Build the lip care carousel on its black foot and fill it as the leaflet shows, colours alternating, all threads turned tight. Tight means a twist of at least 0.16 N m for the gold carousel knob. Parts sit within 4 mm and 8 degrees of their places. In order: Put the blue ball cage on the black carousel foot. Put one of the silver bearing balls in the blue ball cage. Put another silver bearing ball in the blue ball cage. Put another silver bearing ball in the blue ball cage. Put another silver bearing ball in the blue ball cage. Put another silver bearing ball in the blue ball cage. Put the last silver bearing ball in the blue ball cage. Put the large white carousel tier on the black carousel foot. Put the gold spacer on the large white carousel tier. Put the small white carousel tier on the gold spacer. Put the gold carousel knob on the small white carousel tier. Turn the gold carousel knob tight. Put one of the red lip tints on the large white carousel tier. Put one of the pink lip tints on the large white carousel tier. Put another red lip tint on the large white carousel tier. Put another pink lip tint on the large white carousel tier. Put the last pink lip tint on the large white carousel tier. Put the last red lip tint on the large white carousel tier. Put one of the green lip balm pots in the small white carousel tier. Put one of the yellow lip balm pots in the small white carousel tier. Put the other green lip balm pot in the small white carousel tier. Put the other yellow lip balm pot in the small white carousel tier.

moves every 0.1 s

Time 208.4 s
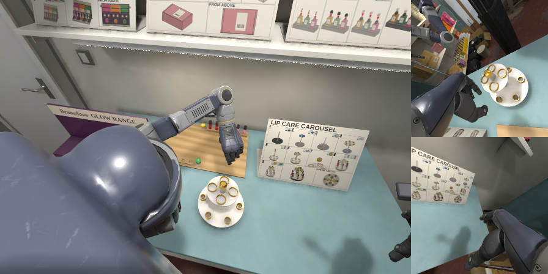C546 R602603277500600500578500563096t515488623i521606624m504606625r487607622l472604602e552619243 L518638355513599502484500599017t515475624i515431626m506456574r490460566l478461560e446597338 E551546

B500500429
B499500433
B499500439
B500500448
B500500460
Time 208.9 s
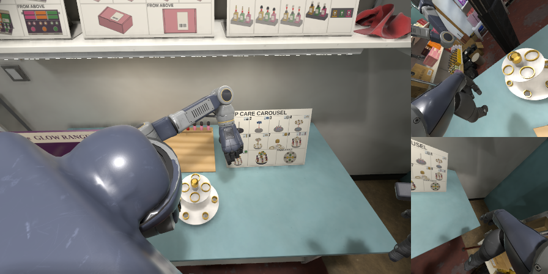C546 R601603277500600500578500563096t515488623i521606624m504606625r487607622l472604602e552619242 L518638355513599502484500599017t515475624i515431626m506456574r490460566l478461560e447597338 E551546

B500500474
B500500488
hold
hold
hold
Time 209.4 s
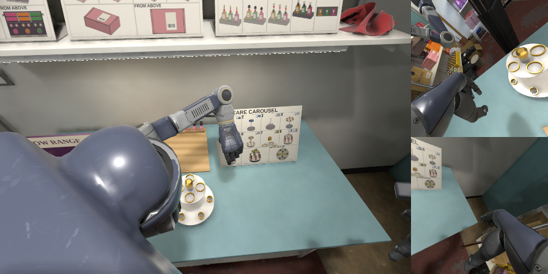C546 R601603277500600500578500563096t515488623i521606624m504606625r487607622l472604602e553619241 L518638355513599502484500599017t515475624i515431626m506456574r490460566l478461560e449596339 E551546

hold
hold
R500501498 L500500498
R500505498e500505500 L500505499e501505501
R499512499e500512501 L499512499e501512501
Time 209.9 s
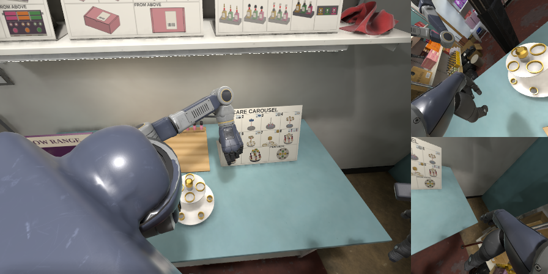C546 R602603277500600500578500563096t515488623i521606624m504606625r487607622l472604602e552618241 L518638355513599502484500599017t515475624i515431626m506456574r490460566l478461560e449596339 E551546

R499519499e500519500 L499518499e501519501
R500524499e499523498 L500523499e502522500
R500525498e499523497 L500525498e502523500
R500523498e499522498 L500523498e501522500
R500520498e500520500 L500520498e501520501
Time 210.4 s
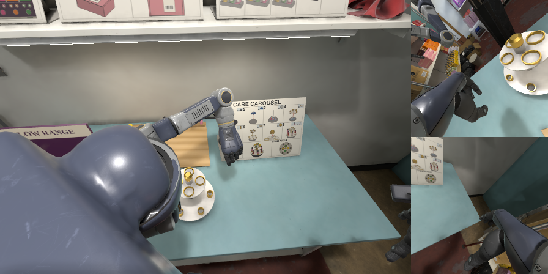C546 R601605277500600500578500563096t515488623i521606624m504606625r487607622l472604602e552620240 L518640355513599502484500599017t515475624i515431626m506456574r490460566l478461560e449597338 E551546

R500518498e501519501 L500518498e501519501
R500519498e501520500 L500518499e501520501
R500520498e500520500 L500519499e501520501
R500520498e500520500 L500520498e501520501
R500518499e501519501 L500518498e501520501
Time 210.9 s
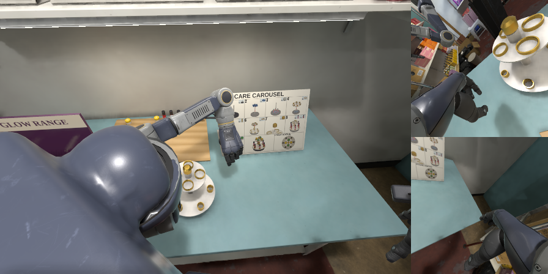C546 R601605277500600500578500563096t515488623i521606624m504606625r487607622l472604602e552619240 L518640355513599502484500599017t515475624i515431626m506456574r490460566l478461560e449596338 E551546

R500516499e502517503 L499515499e501519501
R500511498e502513505 L499510499e501515502
Re502506504 L500504499
hold
hold
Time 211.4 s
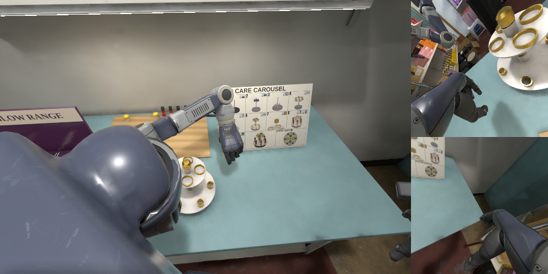C546 R602603277500600500578500563096t515488623i521606624m504606625r487607622l472604602e553619241 L518637355513599502484500599017t515475624i515431626m506456574r490460566l478461560e449596339 E551546

hold
hold
L497500503500497500500e496497500
L493499509500493499500e491494500
R499500499 L488498517501487498500e485492498
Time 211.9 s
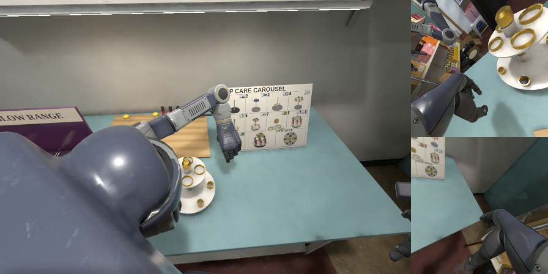C546 R601603277500600500578500563096t515488623i521606624m504606625r487607622l472604602e553619241 L516637358514599503477500597017t515475624i515431626m506456574r490460566l478461560e447595339 E551546

L484498524501481497500e482496494
L480498530502477496500e482500491
L478498534502475496500e482503489
L477498536503473496500e484503490
L477498537503472497500e486502490
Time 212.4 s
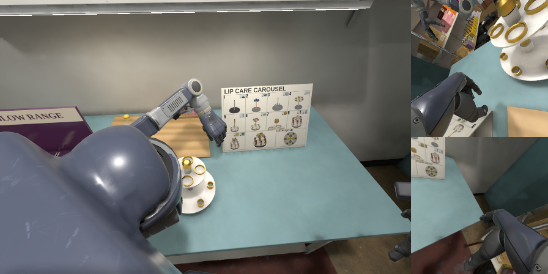C546 R601603277500600500578500563096t515488623i521606624m504606625r487607622l472604602e553619241 L505637377517598514435500576017t515475624i515431626m506456574r490460566l478461560e437595334 E551546

L477498537503473497500e490505490
L477498537504473497500e493507491
L477498537505472498500e492505491
L478497537505472498500
L478497536505473498500
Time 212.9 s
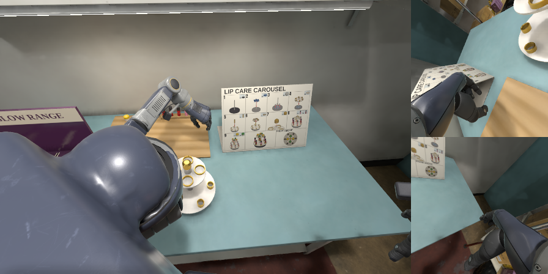C546 R602603277500600500578500563096t515488623i521606624m504606625r487607622l472604602e553619241 L494636397511596527407500538017t515475624i515431626m506456574r490460566l478461560e433597329 E551546

L478497537505473499500
L478498537505472500500e497498499
L479498537505472500500e497496500
L479497537505473501500
L479497538506473501500
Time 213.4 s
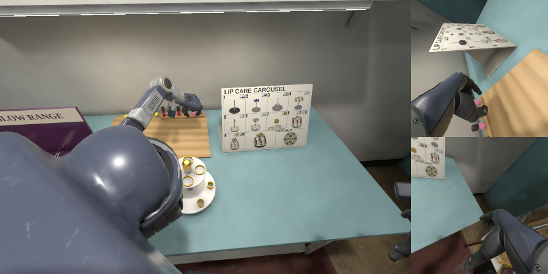C546 R602603277500600500578500563096t515488623i521606624m504606625r487607622l472604602e553619241 L480635421493593537402500481017t515475624i515431626m506456574r490460566l478461560e431596329 E551546

L479498538506472502500
L480499537505472502500
L480499536505473502500e510490514
L479501535505473503500e513487518
L479504533504474504500e517486518
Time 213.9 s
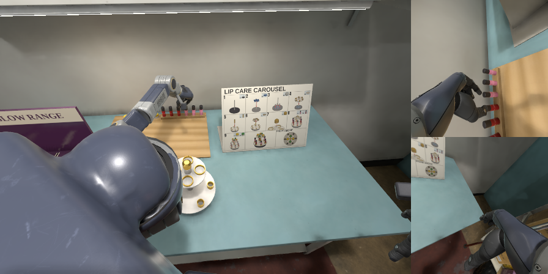C546 R602603277500600500578500563096t515488623i521606624m504606625r487607622l472604602e553619241 L466636442470589534425500434017t515475624i515431626m506456574r490460566l478461560e436592335 E551546

L481505528504476504500
L484505521503481503500
L489505513502487502500
L494503506502492502500
L497501502
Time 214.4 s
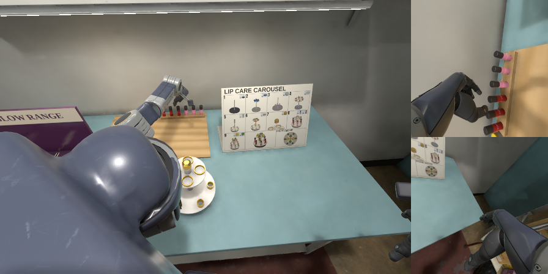C546 R602603277500600500578500563096t515488623i521606624m504606625r487607622l472604602e553619241 L459639451458587527446500416017t515475624i515431626m506456574r490460566l478461560e444588341 E551546

hold
L501499498500500500500
L501499498
hold
hold
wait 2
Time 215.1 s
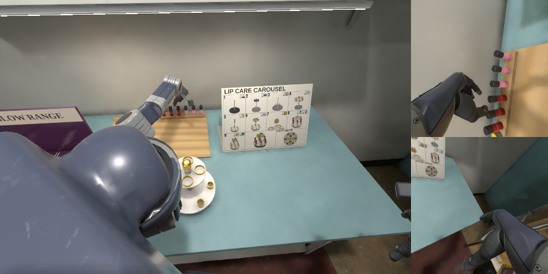C546 R602603277500600500578500563096t515488623i521606624m504606625r487607622l472604602e553619241 L459639451458587527446500416017t515475624i515431626m506456574r490460566l478461560e445588341 E551546

L500507497
L501515496501499500500
L501518497
L500516498
L500510498
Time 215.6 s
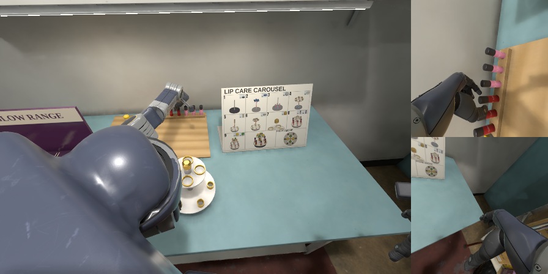C546 R602603277500600500578500563096t515488623i521606624m504606625r487607622l472604602e553619241 L459647450458587527446500416017t515475624i515431626m506456574r490460566l478461560e447591340 E551546

hold
hold
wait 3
L500497499
hold
L500498498
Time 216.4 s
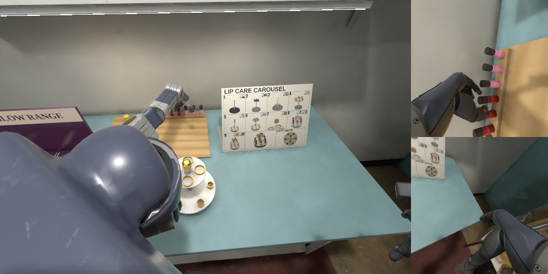C546 R602603277500600500578500563096t515488623i521606624m504606625r487607622l472604602e553619241 L459647451458587527446500416017t515475624i515431626m506456574r490460566l478461560e447591341 E551546

hold
hold
Lt500496500i501506500
Lt500495500
Li501507499
Lt500496500i500507499
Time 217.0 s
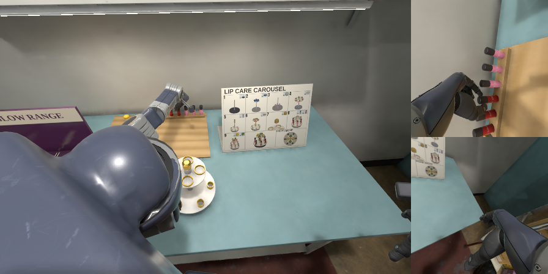C546 R602603277500600500578500563096t515488623i521606624m504606625r487607622l472604602e553619241 L459647450458587527446500416009t515471624i516437626m506456574r490460566l478461560e447591341 E551546

Lt500496500i500505500
Lt500501500i499500500
Lt500495498i500504498m500500499r500500499l501500499
Lt501491497i502509496m500500497r500500497l501500497
L500497498t501487496i502511496
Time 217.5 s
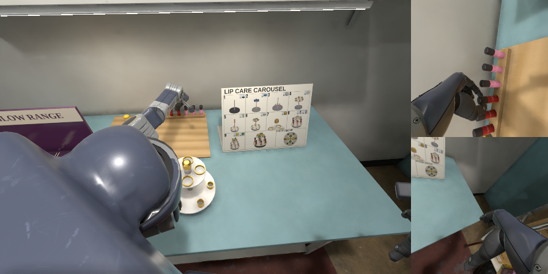C546 R602603277500600500578500563096t515488623i521606624m504606625r487607622l472604602e553619241 L459647450458587527446500416006t515470624i516440625m506456572r490460565l479461558e447591341 E551546

L500490498m500500497r500500497l501500497
L501481498500501500500m500500497r500500497l501500497
L504477494500503500500t501489497m500500497r500500497
L510476488500506500500m500500497r500500497l500500498
L521475477500510500500m500500497r500500497l500500498e480500490
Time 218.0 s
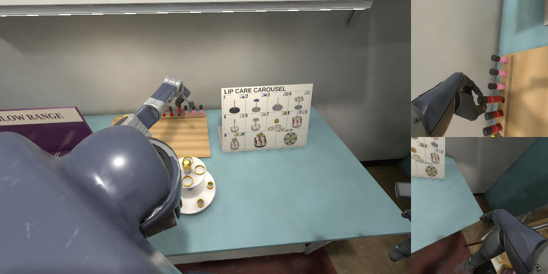C546 R602603277500600500578500563096t515488623i521606624m504606625r487607622l472604602e553619241 L463637447460586530441500420006t515469624i516440625m506456568r490460560l479461555e442590339 E551546

L530475466500514500500e475502485
L536478458499516500500m500500497r500499497l500499498e478506483
L539480454499517500500e482508483
L541482452499518500500m500500497e485505486
L541484451499517499500e489505488
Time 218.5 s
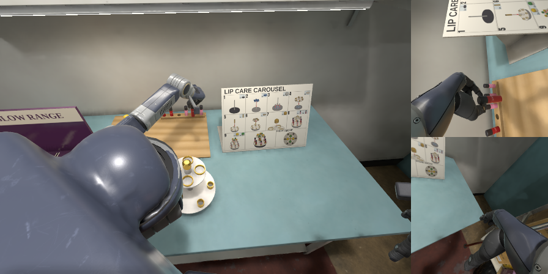C546 R602603277500600500578500563096t515488623i521606624m504606625r487607622l472604602e553619241 L484626424471586541419500442006t515469624i516440625m506456564r490459557l479460552e430593330 E551546

L541485451499517499500m500499498r499499499l500499499e492504491
L541484452499518500500e495502494
L541484452499518500500e497500497
L541485451499517500500r500498499l500499499e499499500
L541485451499517500500e502498504
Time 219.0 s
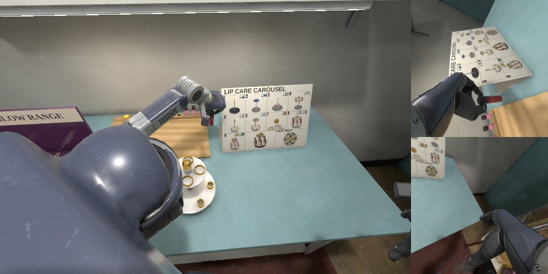C546 R602603277500600500578500563096t515488623i521606624m504606625r487607622l472604602e553619241 L507618398485586548404500471007t515469624i516440625m507455563r490457556l478458551e427594327 E551546

L541484452500517500500e505497507
L541484452500518499500e507495509
L540485452499517499500e511494512
L538486456499516500500e514493515
L533487461499514500500e515493515
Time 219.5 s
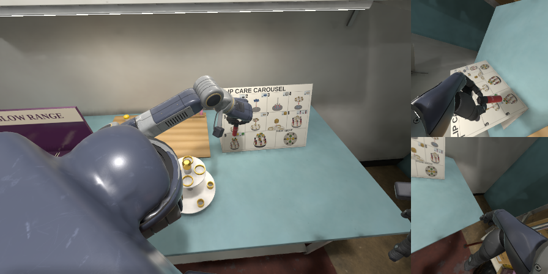C546 R602603277500600500578500563096t515488623i521606624m504606625r487607622l472604602e553619241 L529610374501587550400500503007t515469624i516440625m507455563r490457556l478458551e431591332 E551546

L525490470500511500500
L516493480500507500500
L507496490
hold
hold
hold
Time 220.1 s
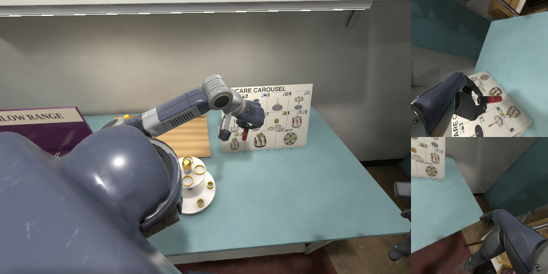C546 R601603277500600500578500563096t515488623i521606624m504606625r487607622l472604602e553619241 L535607367506587549401500511007t515469624i516440625m507455563r490457556l478458551e435589336 E551546

L500499498
B498502502
B491508508
B481517516
B471525524
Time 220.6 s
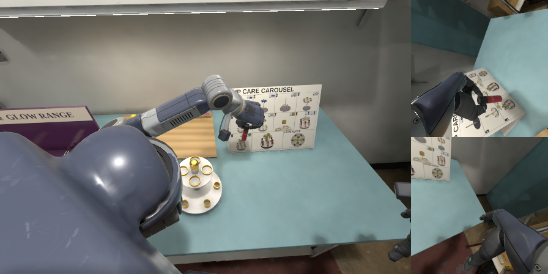C546 R600604277499600500578501563096t515488623i521606624m504606625r487607622l472604602e552619241 L534607366505587550401499511007t515469624i516440625m507455563r490457556l478458551e435589336 E551546

B464532530
L495499500500501499500 B458536535
L499500500 B454539539
B453540540
B455538538
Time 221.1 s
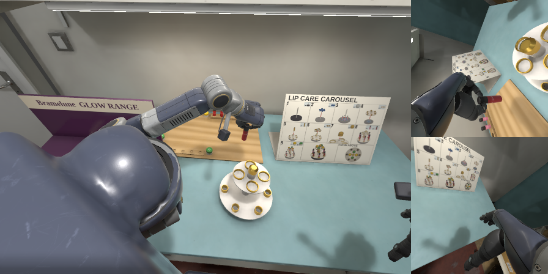C546 R601603277500600500578500563096t515488623i521606624m504606625r487607622l472604602e553619241 L535607367506587549401500512007t515469624i516440625m507455563r490457556l478458551e435590335 E551546

B459535535
B464531530
B472525524
B481517517
B491508508
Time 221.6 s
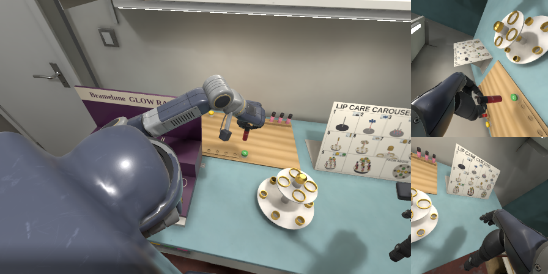C546 R603603277500600500578500563096t515488623i521606624m504606625r487607622l472604602e556619241 L536607367507587549401501512007t515469624i516440625m507455563r490457556l478458551e439590336 E551546

hold
hold
hold
hold
hold
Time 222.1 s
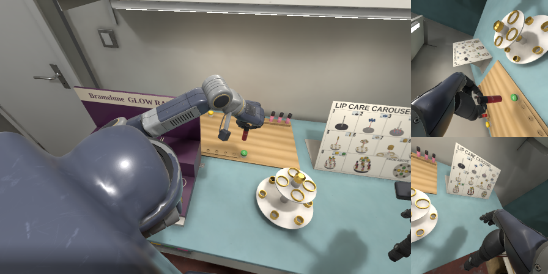C546 R601603277500600500578501563096t515488623i521606624m504606625r487607622l472604602e552619241 L535608367506587549401500512007t515469624i516440625m507455563r490457556l478458551e434590336 E551546

hold
hold
hold
hold
L501501492500503500500t502488497
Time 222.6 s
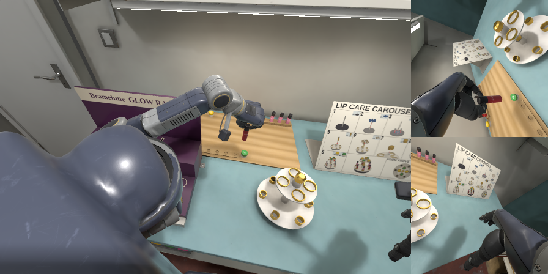C546 R601603277500600500578500563096t515488623i521606624m504606625r487607622l472604602e552619241 L535608366506587549401500513007t515469624i516440625m507455563r490457556l478458551e435590336 E551546

L502504483500507500500
L504508470500512500500
L507511458500518500500
L510514449500522500500e499511493
L511517444500525500500e501510494
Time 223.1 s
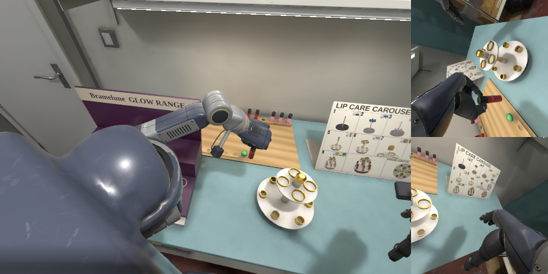C546 R601603277500600500578500563096t515488623i521606624m504606625r487607622l472604602e553619241 L539613349519587546408500538006t515469624i516440625m507455563r490457556l478458551e434594332 E551546

L512518441500526500500e504511496
L512518440500527500500e509511499
L513519441500528500500e514509503
L515519445499527500500e519508507
L517520453499526500500e524507509
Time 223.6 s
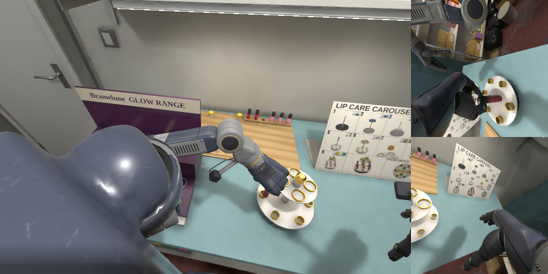C546 R601603277500600500578500563096t515488623i521606624m504606625r487607622l472604602e553619241 L548625314541587529443500582006t515469624i516440625m507455563r490457556l478458551e440600333 E551546

L518520464500523500500
L517516477500518500500
L515512487499514500500
L509507495499508499500
L504503498500503499500
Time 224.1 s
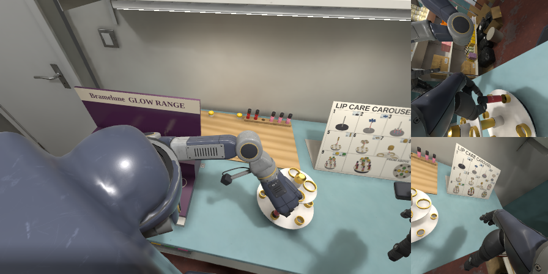C546 R601603277500600500578500563096t515488623i521606624m504606625r487607622l472604602e552619241 L555632305547587516466501594006t516469624i516440625m507455563r490457556l478458551e452602336 E551546

hold
L500500499
L500500499500500500500
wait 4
L499500499
hold
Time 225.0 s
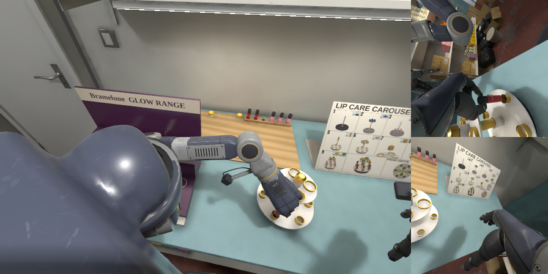C546 R601603277500600500578500563096t515488623i521606624m504606625r487607622l472604602e552619241 L556633305548586516467501594006t516469624i516440625m507455563r490457556l478458551e452602336 E551546

hold
hold
L499505500501500501500
L498510500
L499511500
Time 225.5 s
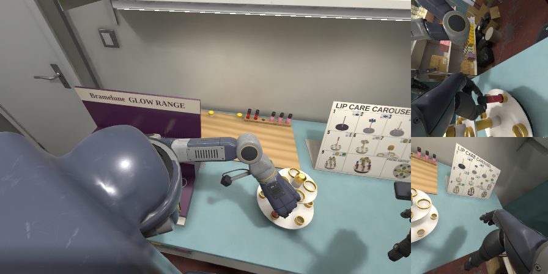C546 R601603277500600500578500563096t515488623i521606624m504606625r487607622l472604602e552619241 L555636306547587517467500594006t516469624i516440625m507455563r490457556l478458551e452603336 E551546

L500510499500500501500
L499510499
L499509499
L500505499
hold
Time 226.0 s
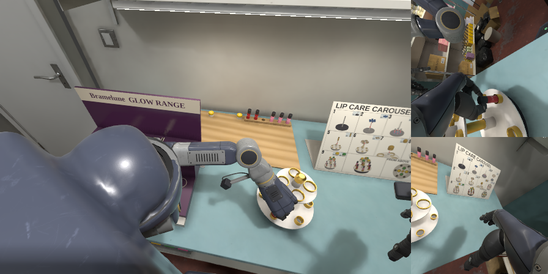C546 R601603277500600500578500563096t515488623i521606624m504606625r487607622l472604602e552619241 L555640306546587517467500594006t515469624i516440625m507455563r490457556l478458551e451605334 E551546

hold
hold
hold
Lt501494499i501505499
Lt499500500i500501500
Lt500502500i500499500
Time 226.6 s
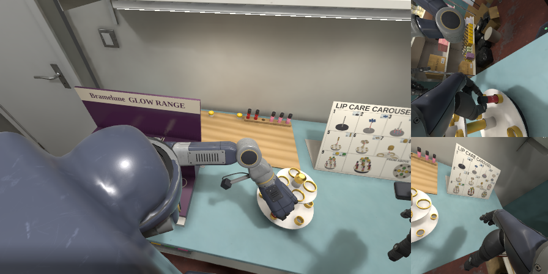C546 R601603277500600500578500563096t515488623i521606624m504606625r487607622l472604602e552619241 L555640306546587517467499594007t515470624i516439625m507455563r490457556l478458551e451605334 E551546

L499498499t500503500i500498500
L499491499t501503500i500496500
L499484498500499500500t501503500
L496480498500496501500t500502500i499496500m500500502r500501502l500501501e500490507
L493478501499491502500i499496500m500502507r500502506l501502505e496489507
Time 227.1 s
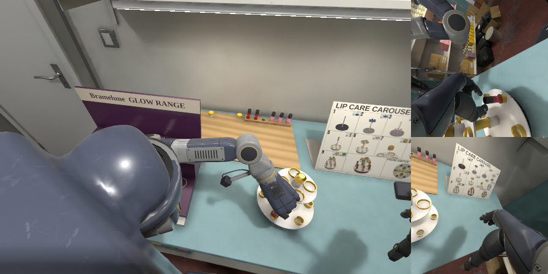C546 R601603277500600500578500563096t515488623i521606624m504606625r487607622l472604602e552619241 L554634306545587518464499593014t516474624i516435625m506455563r490457556l478458551e451602336 E551546

L489474508498485503500t499501500m500501508r500501504l500502504
L486470516498480505500i500498500m500501507r500503504l501501506
L485468524497477506500m500500505r500502504
L486467530496475505500m500500502l501501504
L486467535495475505500m500500502l500500502
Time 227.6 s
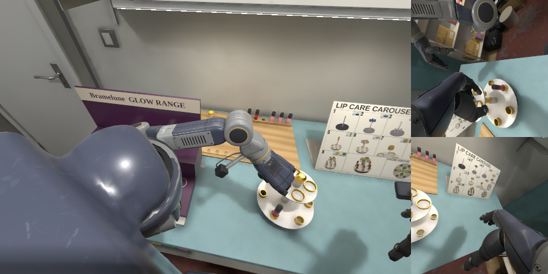C546 R601603277500600500578500563096t515488623i521606624m504606625r487607622l472604602e553619242 L548620315531591527436499577016t515475624i515431625m507457572r490461563l479460558e446594339 E551546

L486468537494475504500r500500502e490477506
L487469539494474504500l500500501
L487469540495474504500r500499501
L486469539494475503500r500499501
L486469539494475502500e493476504
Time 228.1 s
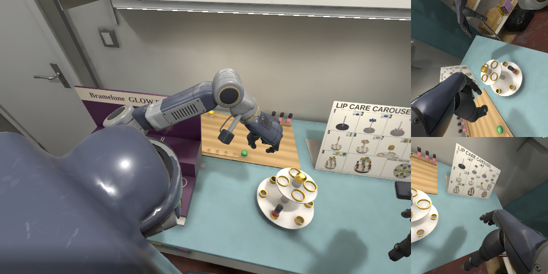C546 R601603277500600500578500563096t515488623i521606624m504606625r487607622l472604602e553619241 L539602337510596526407500537016t515475624i515431625m507457574r490460565l479461560e440582341 E551546

L486469540494475501500e492474503
L486469540494475501500
L485469540493475500500
L485469540493475500500
L485469540494475499500e500476503
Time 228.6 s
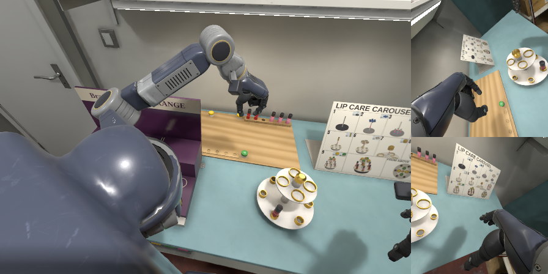C546 R601603277500600500578500563096t515488623i521606624m504606625r487607622l472604602e553619241 L530584362498599513401500485016t515475624i515431625m507457574r490460566l479461560e438570343 E551546

L486469539494475498500e499475502
L486471536495477498500
L487475531496480498500
L491481523497485499500
L494488514498490499500
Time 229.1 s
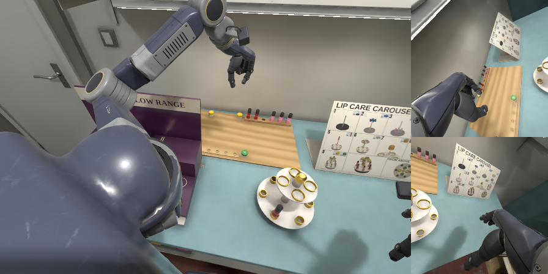C546 R601602277500600500578500563096t515488623i521606624m504606625r487607622l472604602e553619242 L523570379499600502414500449016t515475624i515431625m507457574r490460566l479461560e439558344 E551546

L497494506
hold
hold
L500499498
B500499499
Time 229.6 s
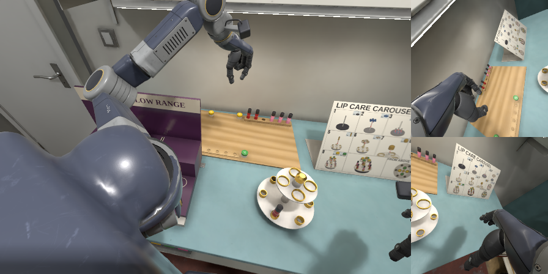C546 R601603277500600500578500563096t515488623i521606624m504606625r487607622l472604602e553619242 L522568382500600501417500444016t515475624i515431625m507457574r490460566l479461560e439558344 E551546

B500493489
B499482472
B498471456
B497465448
B497465449
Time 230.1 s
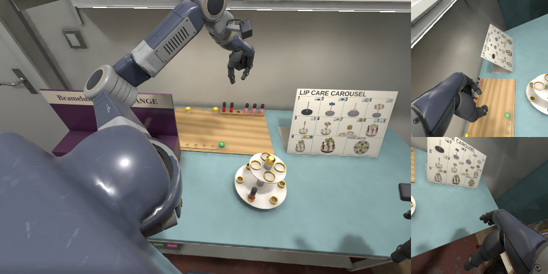C546 R602603276500600500578500563096t515488623i521606624m504606625r487607622l472604602e551619244 L523568382499600501417500444016t515475624i515431625m507457574r490460566l479461560e435557344 E551546

B498472459
B499485477
B502496489
B511501484
B522500467
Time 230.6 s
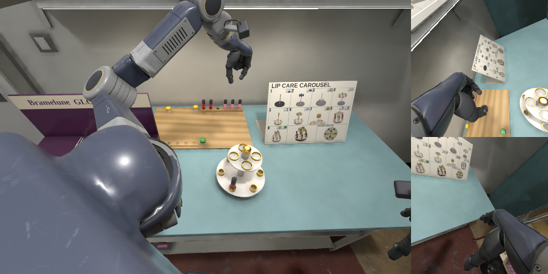C546 R602602277501600500578500563096t515488623i521606624m504606625r487607622l472604602e554619242 L523568383500600501417501444016t515475624i515431625m507457574r490460566l479461560e439558343 E551546

B532498451
B539496441
B543495437
B541495438
L495498498500499500500 B536496445
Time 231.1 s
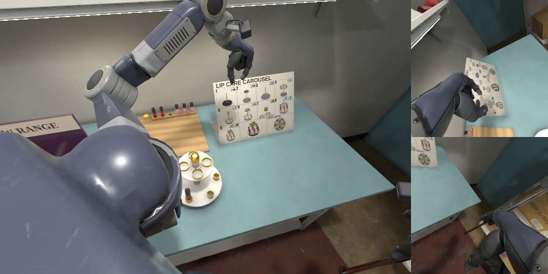C546 R601603276499600499578501563096t515488623i521606624m504606625r487607622l472604602e549619241 L522569382499600501417500444016t515475624i515431625m507457574r490460566l479461560e433557341 E551546

B528497456
B518498472
hold
hold
hold
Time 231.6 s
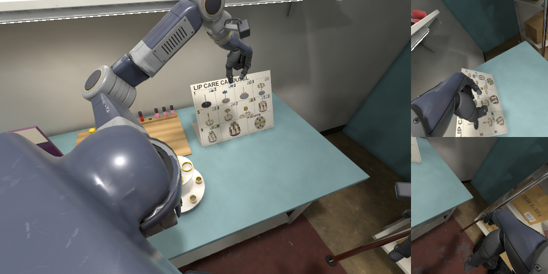C546 R601602277500600500578500563096t515488623i521606624m504606625r487607622l472604602e552619242 L522568382499600501417500444016t515475624i515431625m507457574r490460566l479461560e438557344 E551546

hold
hold
hold
hold
hold
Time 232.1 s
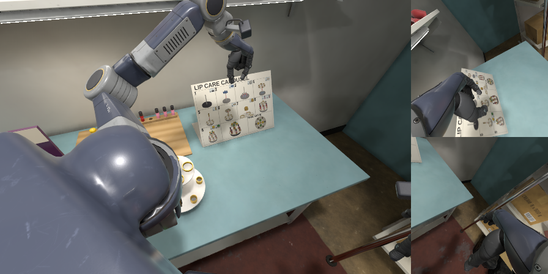C546 R601603277500600500578500563096t515488623i521606624m504606625r487607622l472604602e552619241 L522568382499600501417500444016t515475624i515431625m507457574r490460566l479461560e439557344 E551546

hold
hold
L495503502499497500500
L489507507499493499500
L478513514498488498500
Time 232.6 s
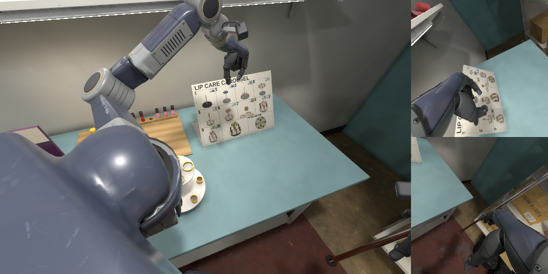C546 R601603277500600500578500563096t515488623i521606624m504606625r487607622l472604602e553619242 L519571385500600500422500438016t515475624i515431625m507457574r490460566l479461560e437559343 E551546

L468519519497484497500
L459524524496480496500e477517485
L455527528496477495500e478518484
L453528529497475494500e481520484
L452530529497474494500e482520483
